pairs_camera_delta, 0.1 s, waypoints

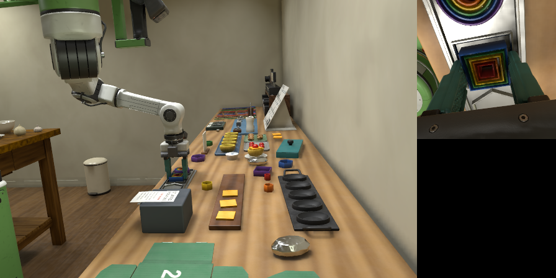R -114 131 1217, 6 98 20, 99 -4 -14, 50. Base. Camera 386, -6 -98 -20

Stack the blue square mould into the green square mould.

position x=+0 y=+0 z=+0 rotation rx=+0.1 ry=-0.4 rz=-0.1 grip=+8 | base forward=+0 left=+0 turn_left=+0.0
